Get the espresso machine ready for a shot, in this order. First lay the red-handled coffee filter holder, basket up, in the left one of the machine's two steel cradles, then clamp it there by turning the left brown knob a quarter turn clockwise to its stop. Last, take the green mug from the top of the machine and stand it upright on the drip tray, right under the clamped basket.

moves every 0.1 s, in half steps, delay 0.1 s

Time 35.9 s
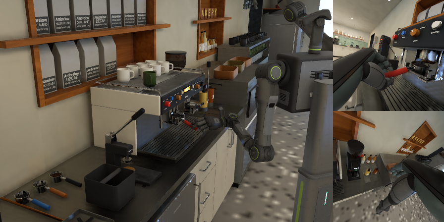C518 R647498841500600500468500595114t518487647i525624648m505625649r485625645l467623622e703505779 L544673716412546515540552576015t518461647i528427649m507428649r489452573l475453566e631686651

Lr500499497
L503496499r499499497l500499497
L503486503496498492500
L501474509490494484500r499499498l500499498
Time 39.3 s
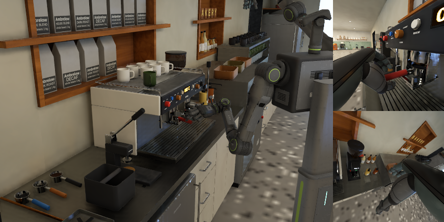C518 R647498841500600500468500595114t518487647i525624648m505625649r485625645l467623622e703505779 L537662725422562506546550573041t518474648i528415649m508414649r489452578l474453570e608684668

L506424481524524537500
L498420474526528544500
L487416469529530549500r500501500
L478416470529532549500
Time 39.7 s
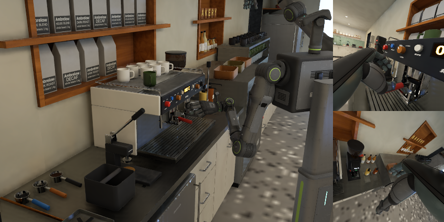C518 R647498841500600500468500595114t518487647i525624648m505625649r485625645l467623622e703505779 L537650723414545522545550574045t517476648i528412649m508413649r489452578l475453571e610684659

L470422476528530546500
L465430483523528541500
L458446493520522531500
L453460502514514523500
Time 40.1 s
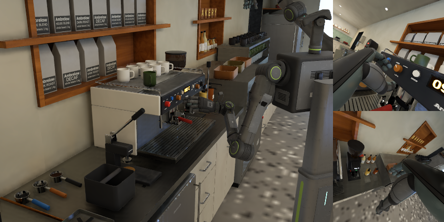C518 R647498841500600500468500595114t518487647i525624648m505625649r485625645l467623622e703505779 L532635720411515543545550574045t518476648i528412649m508413649r489452578l475453571e600676640

L453476511509508513500
L460488515
L476494511
hold
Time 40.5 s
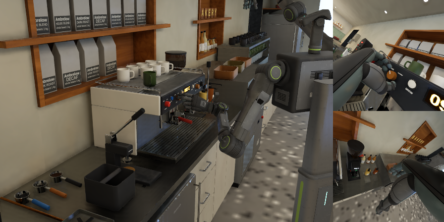C518 R647499841500600500468500595114t518487647i525624648m505625649r485625645l467623622e703505779 L522629722414503551545550574045t518476648i528412649m508412649r489452578l475453571e585667635

hold
hold
hold
L503498499t500499500i500502500m500501500
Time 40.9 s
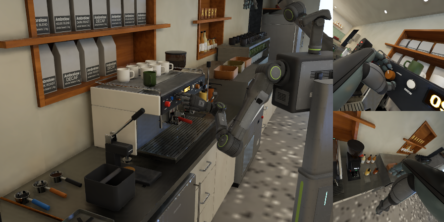C518 R647498841500600500468500595114t518487647i525624648m505625649r485625645l467623622e703505779 L522629722414503550545550574045t518476648i528412649m508412649r489452578l475453571e584667635

Lt500496500i500505500m500504500
Li500505500
Lt500496500i500505500m500504500
Lt500497500i500505500m500504500
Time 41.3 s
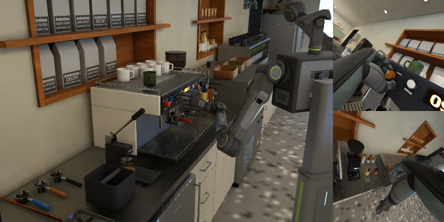C518 R647498841500600500468500595114t518487647i525624648m505625649r485625645l467623622e703505779 L522629723414504550545550574038t518472648i528417649m508416649r489452578l475453571e584667635

Lt500497500i500505500m500504500
Lt500497500i500505500m500504500
Lt500497500i500505500m500504500
Lt500497500i500501500m500504500
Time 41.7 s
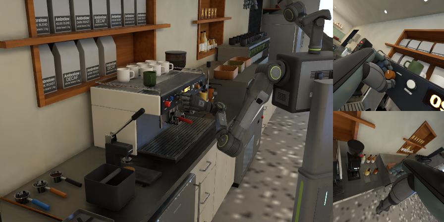C518 R647498841500600500468500595114t518487647i525624648m505625649r485625645l467623622e703505779 L522629722414503550545550574029t518469648i529422650m507421649r489452578l475453571e584667635

Lt500496500m500501500
Lt500495499i499505499m500502499
Lt501484496i498511497m500508497r500499497l500500498
L503498499497500501500t502478493i498514495m499511495r500500496l500500497
L503498499486500506500i498514496m499511496l501500497
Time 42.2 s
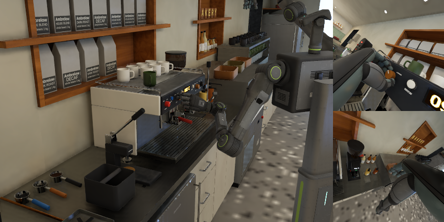C518 R647498841500600500468500595114t518487647i525624648m505625649r485625645l467623622e703505779 L522629722414503550545550574024t518466648i528424649m507423649r489452576l475453569e584667635

L503498499471500514500t502477493i498514496m499512496r499500497l501499497
L504498499451500524500t502475491i497516495m500513495r499500497l501499497
L504496499436500532500t502471490i497517494m500514494r500500497l500500497
L504496499423500539500t501469489i497518494m500515494r500499497l500500497
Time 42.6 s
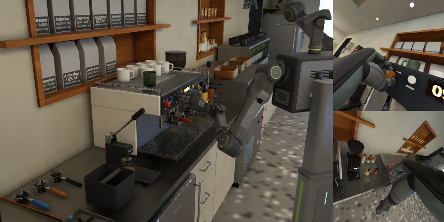C518 R647498841500600500468500595114t518487647i525624648m505625649r485625645l467623622e703505779 L522629722413505549539568562023t520465647i528425649m507424649r488452572l475452566e584666631

L504496501418502542500t499470489m500514494r500499497
L504496501416502543500t497469488r500499497l500499497
L504496501414502542500t495470488r500499497
L504498501414502542500
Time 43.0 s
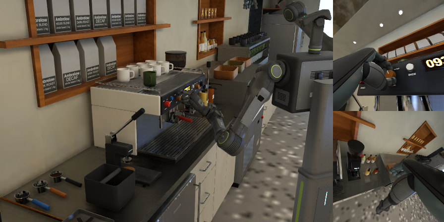C518 R647498841500600500468500595114t518487647i525624648m505625649r485625645l467623622e703505779 L522629722411507545515598514022t523465648i528425649m506425648r488451568l474452562e580654616

L504498501416502541500r499498499l500499499
L504498501423502539500
L504498501429502534500t493470489r499498499
L504498501434502532500
